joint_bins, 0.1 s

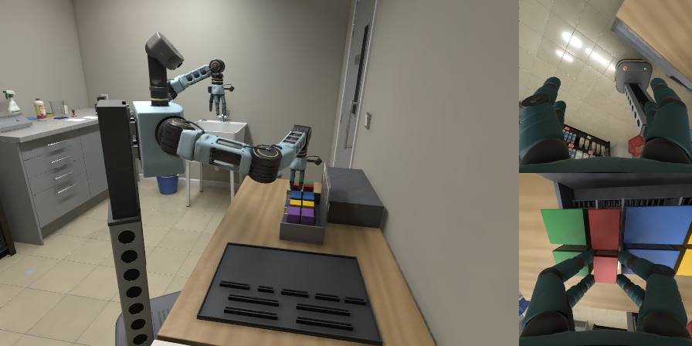R joints 74 40 -70 85 -101 91 -13, 554 -184 989, 8 11 -99, -57 -81 -14, 27, tips 18 -21 131, 19 22 131, -19 22 131, -19 -22 131. L joints 146 73 -114 105 -66 115 -56, 381 360 1220, 0 0 -100, 0 -100 0, 112, tips 19 66 131, 19 -66 131, -19 -66 131, -19 66 131. Torso joints 733. Base. Camera -73 -1109 1431, 41 85 -34, 90 -42 4

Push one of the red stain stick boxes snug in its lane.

128 128 128 127 128 128 127 28 128 128 128 128 128 128 128 128 128 128 128 128 128 128 128 128 128 128 128 255 128 128 128 128 128 128 128 128 128 128 128 128 128 128 128 128
